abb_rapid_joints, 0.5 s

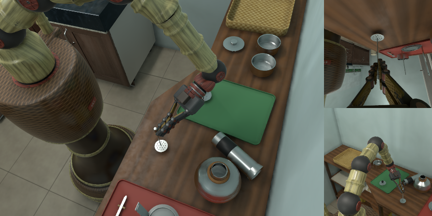R joints -12 57 20 73 142 -86 -20, 537 -66 128, -52 -73 -45, 82 -58 -1, 2. Torso joints 350. Base. Camera 766 -427 930, -27 47 -84, 94 31 -13
MoveAbsJ [-11.8,56.6,20.2,73.1,142.5,-86.1,-20.1], vmax, fine, tool0;
g_MoveTo 2.4;
Set_torso [350.1];
Set_base [0.0,0.0,0.0];

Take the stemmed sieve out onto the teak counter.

MoveAbsJ [-11.8,57.3,20.2,72.5,142.5,-86.0,-20.0], vmax, fine, tool0;
g_MoveTo 0.0;
Set_base [0.0,-0.1,0.0];
